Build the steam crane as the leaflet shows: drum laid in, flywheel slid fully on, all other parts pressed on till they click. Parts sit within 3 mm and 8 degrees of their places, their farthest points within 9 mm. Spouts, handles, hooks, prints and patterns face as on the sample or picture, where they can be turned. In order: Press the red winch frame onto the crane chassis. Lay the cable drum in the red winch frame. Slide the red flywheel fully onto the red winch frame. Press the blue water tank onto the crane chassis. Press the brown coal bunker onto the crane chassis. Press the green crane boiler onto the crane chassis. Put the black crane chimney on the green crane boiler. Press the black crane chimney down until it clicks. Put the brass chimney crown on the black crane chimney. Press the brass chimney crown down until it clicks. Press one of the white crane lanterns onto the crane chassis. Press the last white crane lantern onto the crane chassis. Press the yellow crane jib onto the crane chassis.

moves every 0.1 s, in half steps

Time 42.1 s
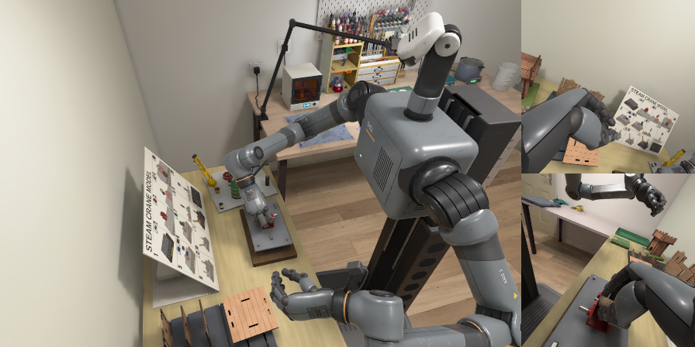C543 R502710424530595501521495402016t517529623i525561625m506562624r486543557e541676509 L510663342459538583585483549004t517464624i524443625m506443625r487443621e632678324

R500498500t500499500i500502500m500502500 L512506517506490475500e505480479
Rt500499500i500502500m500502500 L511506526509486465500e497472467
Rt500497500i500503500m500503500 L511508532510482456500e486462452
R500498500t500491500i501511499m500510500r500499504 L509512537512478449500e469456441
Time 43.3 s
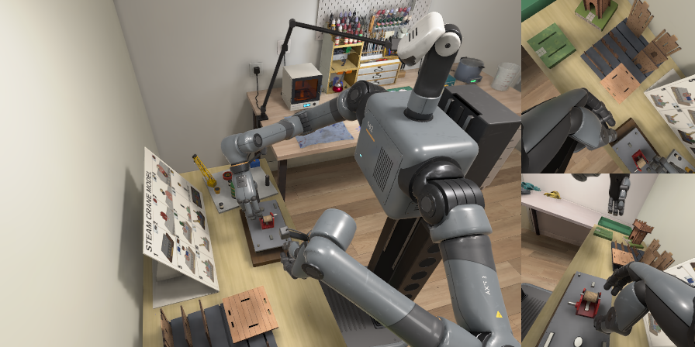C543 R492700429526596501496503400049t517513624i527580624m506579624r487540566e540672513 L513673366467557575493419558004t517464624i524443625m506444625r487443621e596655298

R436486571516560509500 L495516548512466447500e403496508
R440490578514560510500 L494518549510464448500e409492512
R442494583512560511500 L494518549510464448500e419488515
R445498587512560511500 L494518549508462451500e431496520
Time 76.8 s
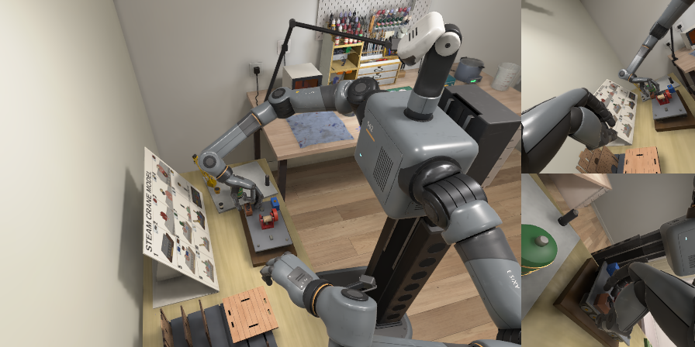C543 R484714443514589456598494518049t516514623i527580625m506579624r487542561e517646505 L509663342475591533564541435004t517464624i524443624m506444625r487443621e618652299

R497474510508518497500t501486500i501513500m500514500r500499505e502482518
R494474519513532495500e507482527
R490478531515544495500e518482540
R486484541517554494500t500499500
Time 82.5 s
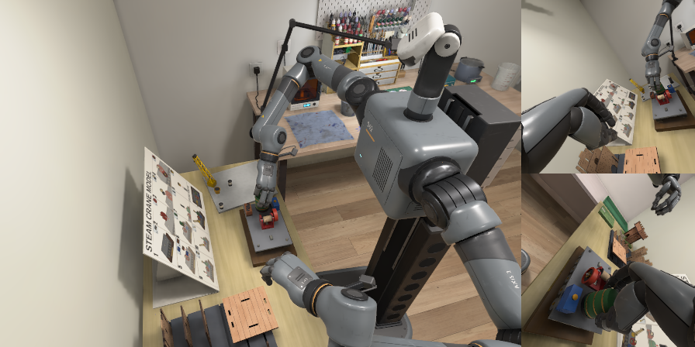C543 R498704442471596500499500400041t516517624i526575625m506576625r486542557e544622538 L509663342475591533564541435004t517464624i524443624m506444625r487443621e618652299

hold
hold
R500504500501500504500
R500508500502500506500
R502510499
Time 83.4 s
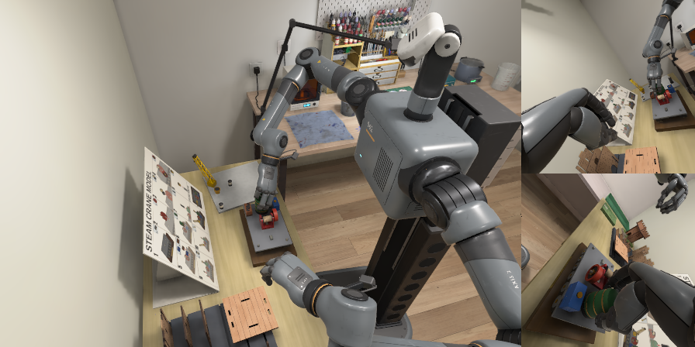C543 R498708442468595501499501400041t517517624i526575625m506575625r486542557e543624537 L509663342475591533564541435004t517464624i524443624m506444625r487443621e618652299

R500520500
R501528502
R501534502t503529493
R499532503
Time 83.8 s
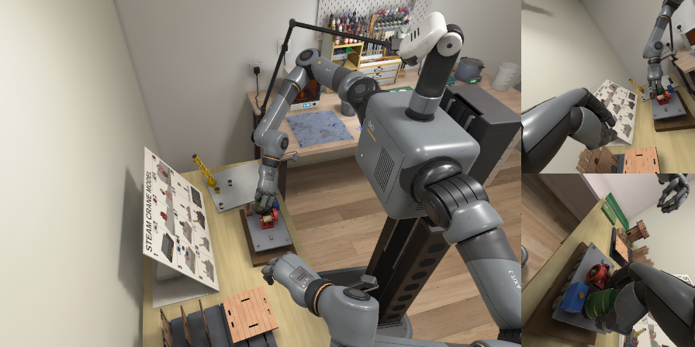C543 R498709442467594501499500400041t515515623i526573624m506574624r486542557e543625537 L510662342474591533564541435004t517464624i524443624m506444625r487443621e618652299

R499532504
hold
hold
R498520505t502516498i500494499m500494499
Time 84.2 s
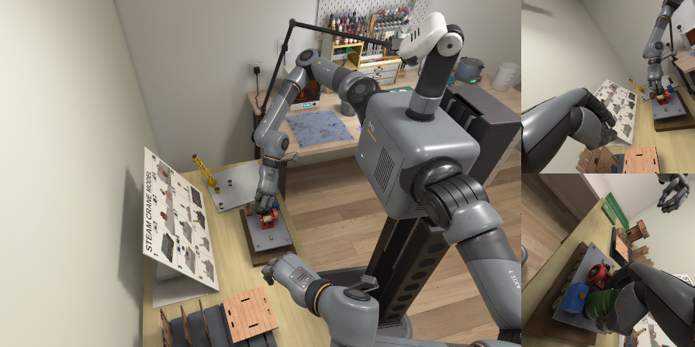C543 R498709441467594501499500400041t514515623i526573624m506574624r486542557e543625537 L510663342474591533564541435004t517464624i524443624m506444625r487443621e618652299

R498510505t501500500i500500501m500499500
R498506505t500499500i500501500m500501500
R499502503t500498500i500501500m500501500
R499498503t500498500i500501500m500501500
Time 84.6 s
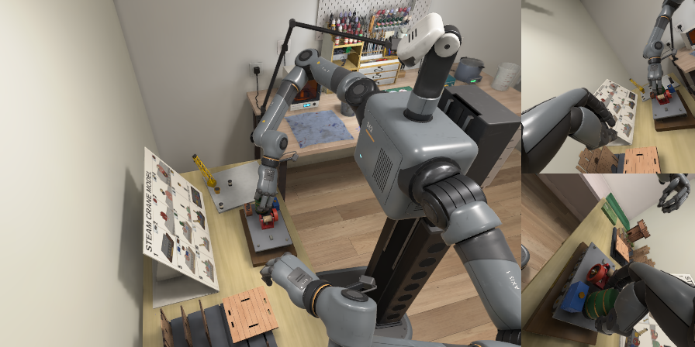C543 R498709442468595501499501400046t514513623i526576624m506576624r486542557e543625537 L509663341475591533564541435004t517464624i524443624m506444625r487443621e618652299

Rt500498500i500502500m500502500
R499496503t501496500i501507500m500507500r500499504
R501496502t502497500i501508500m500508500r500498506
R501492502t502499500i500505500m500505500r500498507
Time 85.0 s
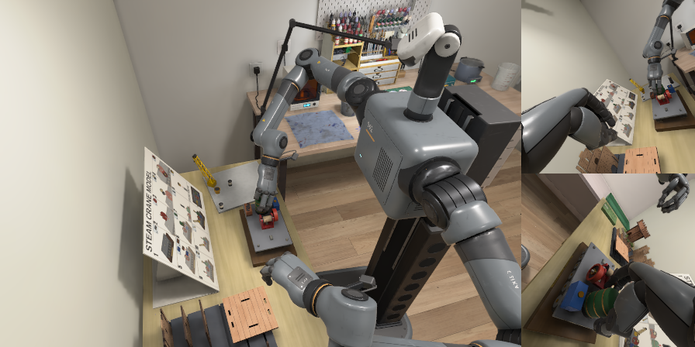C543 R498708442468595501499501400056t515510623i527582624m506582624r487541560e543624537 L509663342475591533564541435004t517464624i524443624m506444625r487443621e618652299

R498484501r500499505
R491464503r500500504
R481444513501498502500
R471436539499496504500
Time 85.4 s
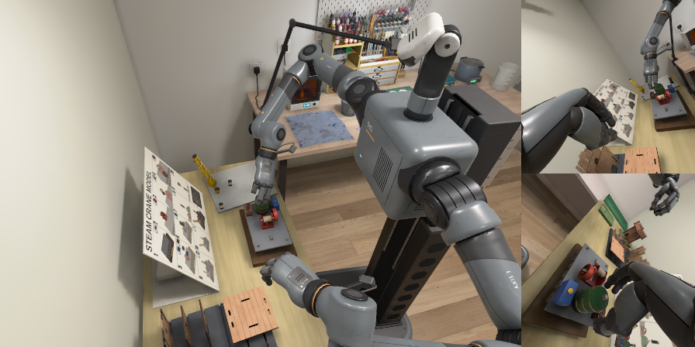C543 R495699444467595501500501400057t517510623i527584624m506584624r487540566e546621538 L509663342475591533564541435004t517464624i524443624m506444625r487443621e618652299

R466440562498494507500
R473456581498492507500
R484472590498492507500
R495488590501492508500
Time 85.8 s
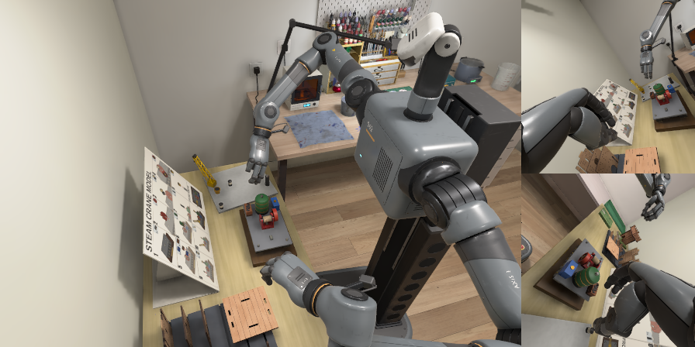C543 R490690462463593498506500400057t517510623i527584624m506584624r487540566e559612542 L509663342475591533564541435004t517464624i524443624m506444625r487443621e618652299

R505498587501492508500
R515508586499492509500
R522516583499492509500
R533528577501492508500
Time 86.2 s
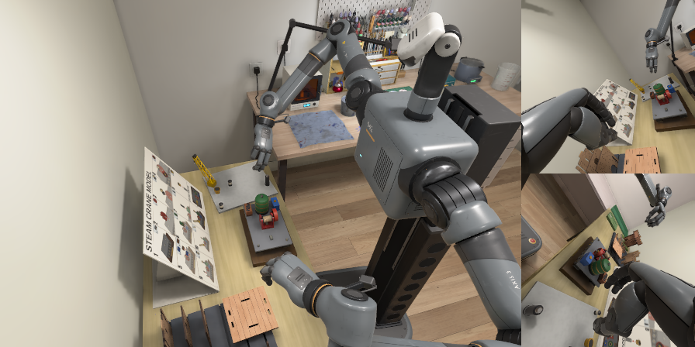C543 R494692479457590495512500401057t517510623i527584624m506584624r487540566e570601542 L510663342475591533564541435004t517464624i524443624m506444625r487443621e618652299

R541540570501492508500
R544554555501492508500
R540562535500494506500
R527554516501496504500
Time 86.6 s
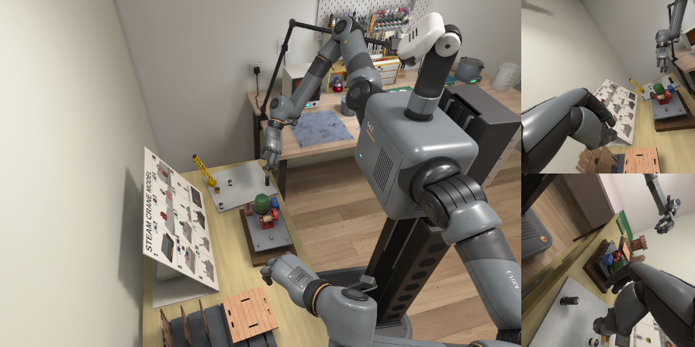C543 R502704489453588492516500401057t517510623i527584624m506584624r487540566e575599542 L510663342475591533564541435004t517464624i524443624m506444625r487443621e618652299

R515542506
R506528500
R502516499
R500506500
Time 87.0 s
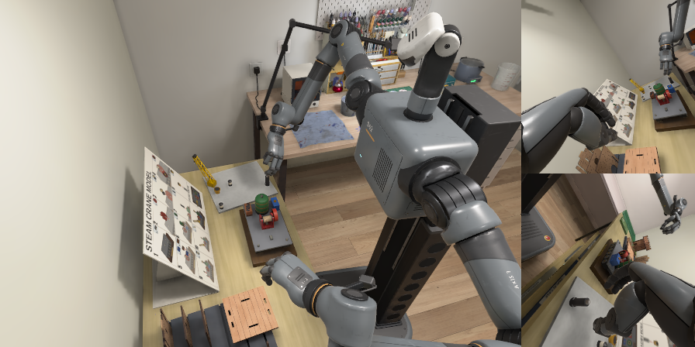C543 R503709490453588493517501401057t517510623i527584624m506584624r487540566e573602543 L509663342475591533564541435004t517464624i524443624m506444625r487443621e618652299

hold
hold
R500504500t500503500i500497500m500498500
R500510500t500506500i499495500m500495500
R502518499i500495500
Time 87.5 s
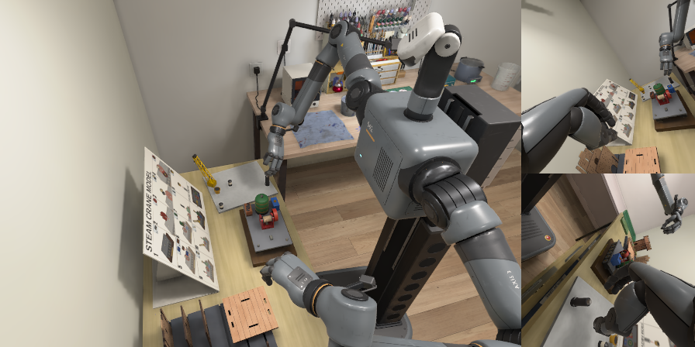C543 R503710490453588493517501401054t517511623i527582624m506583624r487540566e573602543 L510663342475591533564541435004t517464624i524443624m506444625r487443621e618652299

R502524499t500505500i500495500m500496500
R500530500498500501500t500504500i500495500m500496500
R500534500t500504500i500495500m500496500
R500534500t500503500i500496500m500496500
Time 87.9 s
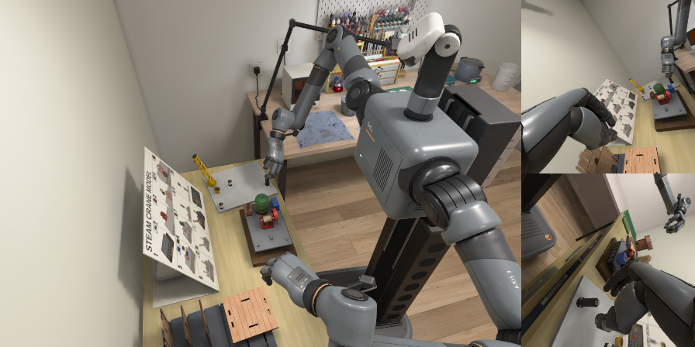C543 R503715490453588492517500401042t517517623i526575624m506577624r487540566e570606544 L510663342475591533564541435004t517464624i524443624m506444625r487443621e618652299

R502534499t500503500i500496500m500496500
R502532499t500503500i500496500m500496500
R500528500t500504500i500496500m500496500
R500520500i500496500m500496500
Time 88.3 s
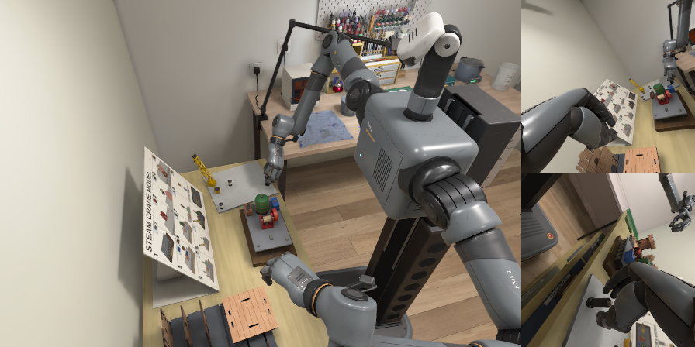C543 R504722490453588492517500401033t517521623i526570624m506572624r487540566e567611544 L509663342475591533564541435004t517464624i524443624m506444625r487443621e618652299

R500512500t500504500i500496500m500496500
Rt500504500i500496500m500496500
Rt500504500i500496500m500496500
Rt500504500i500496500m500496500
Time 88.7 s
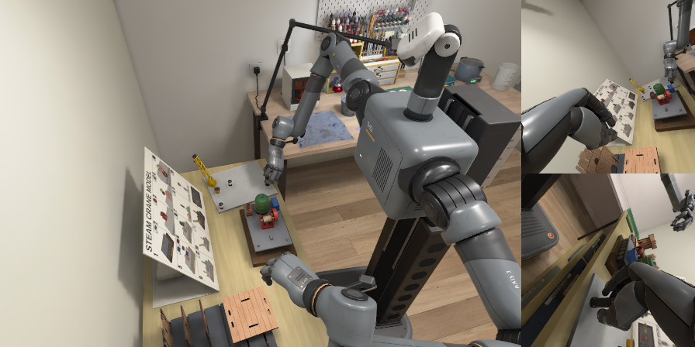C543 R503725490453588492517500401023t517526623i525565624m506566624r487540566e566612544 L509663342475591533564541435004t517464624i524443624m506444625r487443621e618652299

Rt500504500i500496500m500496500
R500500500t500504500i500496500m500496500
Rt500504500i500495500m500496500
Rt500504500i500495500m500496500
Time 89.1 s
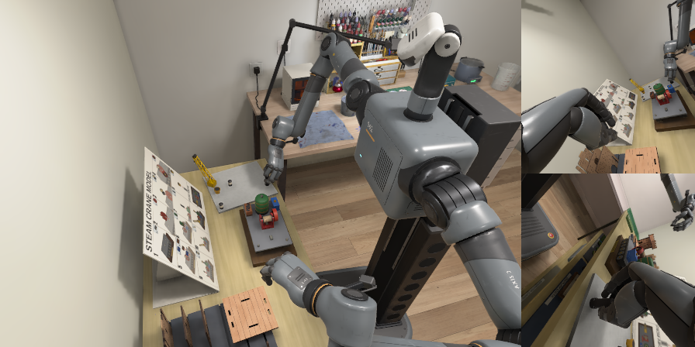C543 R503725490453588492517500401014t517530624i525560625m506561624r487540566e566612544 L509663342475591533564541435004t517464624i524443624m506444625r487443621e618652299

R500498500t500499500i500500499m500496500
R500490500i500501500m500496501
R500478500t501511497i500494498m500497498r500500499
R496458499t502522493i499489497m500494496r500500497
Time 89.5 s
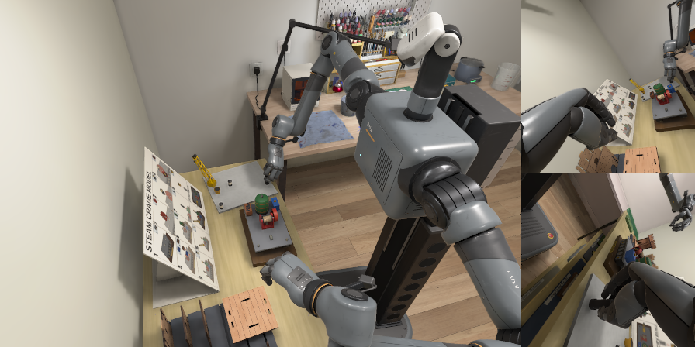C543 R503722490453588492517500401011t517530623i525559624m506558625r487540566e567611544 L509663342475591533564541435004t517464624i524443624m506444625r487443621e618652299

R490440497t501518495i499491498m500495497
R482424491t502517495i499490497m500493497r500500497
R473414484t502518494i499489496m500492496r500500497
R464414470499498498500
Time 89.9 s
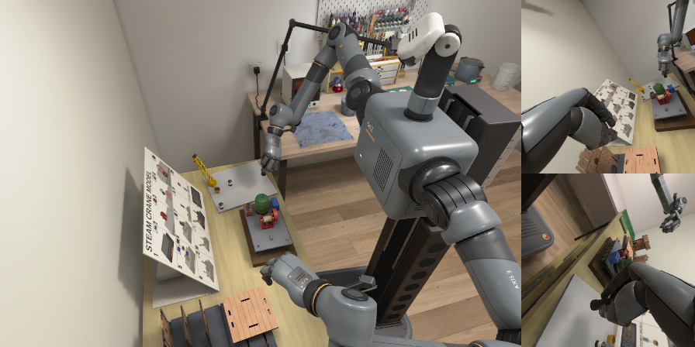C543 R500707488453588492517500401009t516533623i524558625m506559624r487541562e572603543 L510663342475591533564541435004t517464624i524443624m506444625r487443621e618652299

R460420452499496496500r500500497
R461432437498496494500
R465444423498496494500r500501497
R474456412498494494500
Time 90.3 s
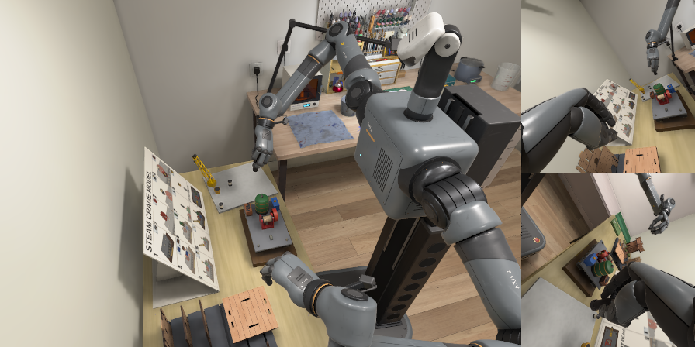C543 R493693477455589491520500402009t516533623i524558625m506559624r487541559e569604543 L510663342475591533564541435004t517464624i524443624m506444625r487443621e618652299

R484466404498494494500r500501498e447536499
R497478399498494494500
R510486399496494495500
R521498413496496493500r500501499
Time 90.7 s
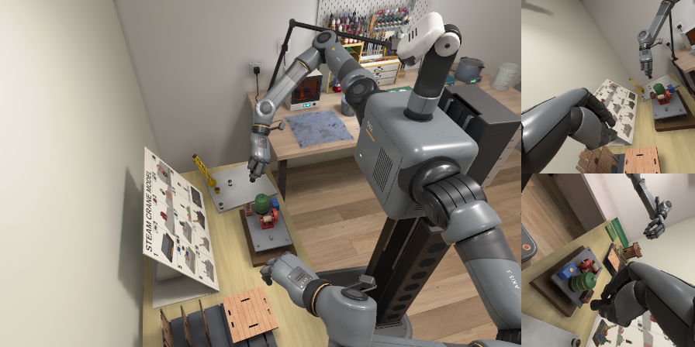C543 R491687454460591487525497403009t516533623i524558625m506559624r487542557e557611542 L509663342475591532564541435004t517464624i524443624m506444625r487443621e618652299

R528502429498496494500
R531506454499496496500
R525508474
R518510490
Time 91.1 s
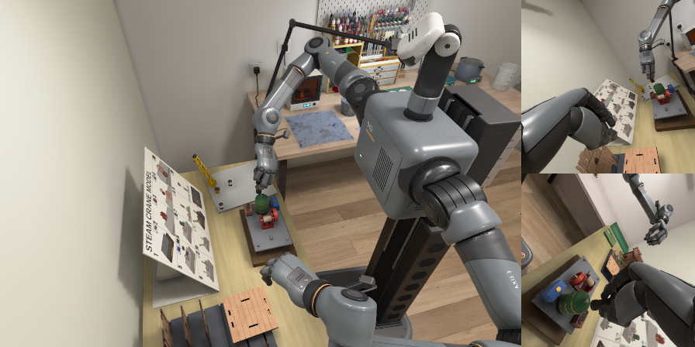C543 R496688443463592486527496404009t516533623i524558625m506559624r486543556e551615540 L509663342475591533564541435004t517464624i524443624m506444625r487443621e618652299

R511510496
R504506499499498498500
hold
R498500501500500500500
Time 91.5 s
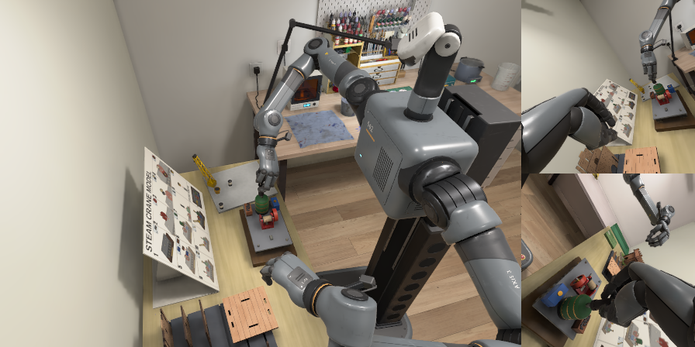C543 R498689442464592485528495404009t516533623i524558625m506559624r486543556e550616540 L509663342475591533564541435004t517464624i524443624m506444625r487443621e618652299

hold
hold
R500504500501500496500
R500508500502500493500
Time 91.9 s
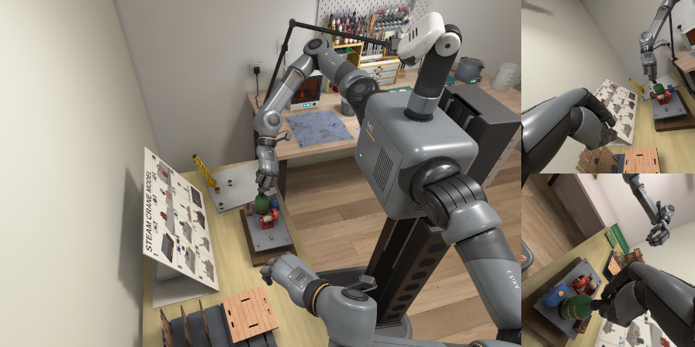C543 R498690442465593486527495404009t516533623i524558625m506559624r486543556e550616540 L510663342475591533564541435004t517464624i524443624m506444625r487443621e618652299

R500512500500500494500
R500514500
R500514500500500500500
R500514500
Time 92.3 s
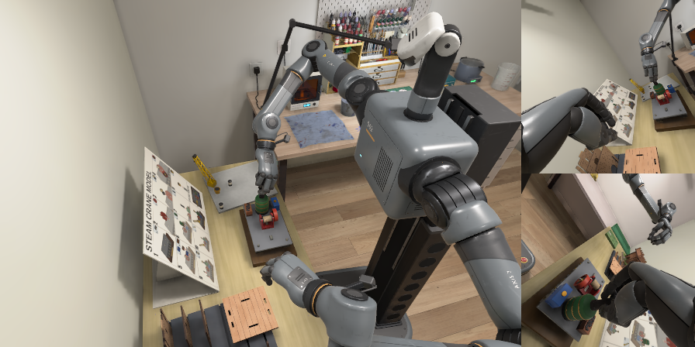C543 R498693442467593486527495404009t516533623i524558625m506559624r486543556e549617539 L510663342475591533564541435004t517464624i524443624m506444625r487443621e618652299

R500518500
R500522500t503519494i499489496
R501530502t504521492i499488495m500491496
R499536503t504525490i499487495m500490495
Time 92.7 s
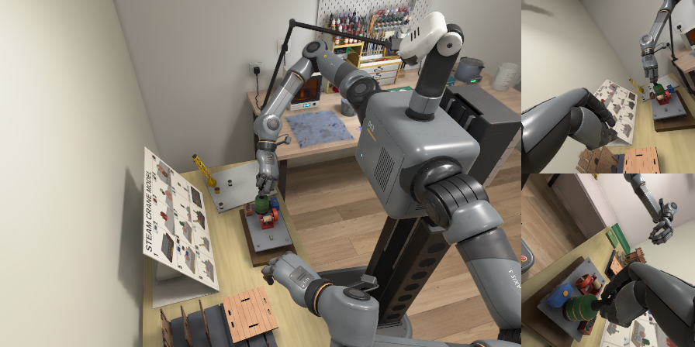C543 R499695442466593485527495404008t515533623i524557624m506559623r486543556e548618539 L510662342474591533564541435004t517464624i524443624m506444625r487443621e618652299

Rt505526490m500489495
hold
hold
R496514499t504519494i499491497m500492497
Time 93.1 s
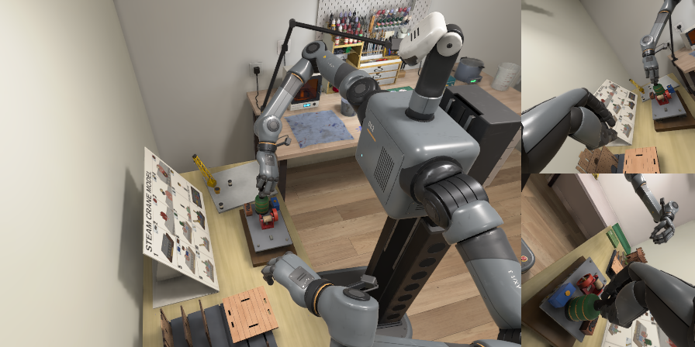C543 R499695442466593485527495404008t514533623i524556624m506559623r486543556e548619539 L510663342475591533564541435004t517464624i524443624m506444625r487443621e618652299

R496508499t501507498i500497499m500497499
R496504499t500499500i500501500m500501500
R496502501t500499500i500501500
R498500501t500499500i500502500m500502500
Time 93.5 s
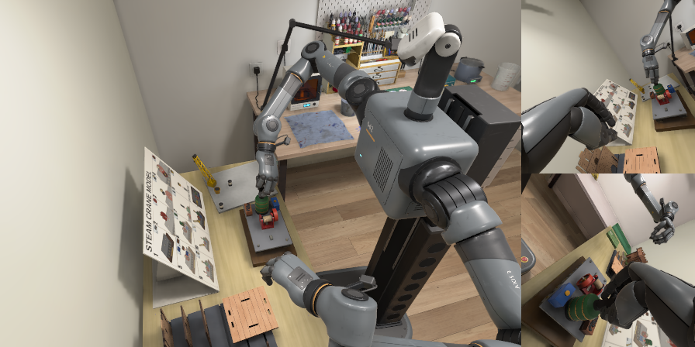C543 R498695442467593486527495404012t514531623i525558624m506561624r486543556e548619539 L510663342475591533564541435004t517464624i524443624m506444625r487443621e618652299

Rt500498500i500502500m500502500
R497498499t501495500i501507500m500506500r500499502
R497494499t502494500i501510500m500506500r500499505
R500480500502500495500t502497500i501508500r500498506
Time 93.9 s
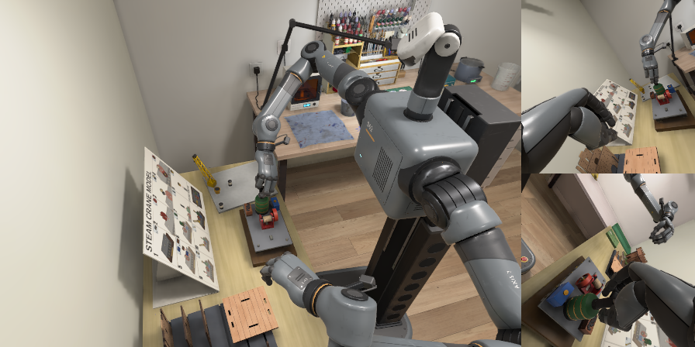C543 R498694442467593486527495404024t515526623i525566624m506567624r487542560e548618539 L509663342475591533564541435004t517464624i524443624m506444625r487443621e618652299

R500464500505500490500m500502501r500498506
R499452496507500483500t501500501i500500501r500499505
R497448492509500478500r500500504
R497460484511500475500
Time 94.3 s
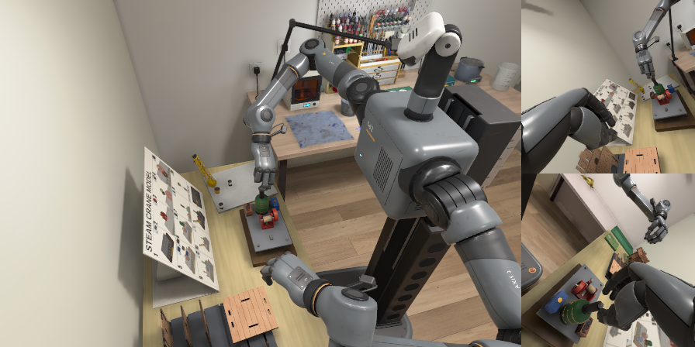C543 R498684441480598491526497404026t516525624i525568625m506568625r487540566e546615538 L510663342475591533564541435004t517464624i524443624m506444625r487443621e618652299

R499480477511500475500
R500498475510500480500
R502506476506500487500
R504510486502500495500
